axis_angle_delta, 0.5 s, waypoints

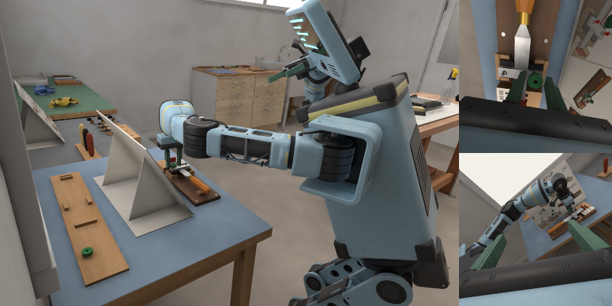R 368 -72 418, 40 84 -37, 78 -52 -34, 110. L 646 185 73, 0 0 -100, 41 91 0, 34. Base. Camera -88 932 567, 50 -77 -39, -82 -56 7

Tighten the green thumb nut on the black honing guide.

left rotation: 0.01 0.01 1.00 57.7
base: 0.0 0.0 0.0
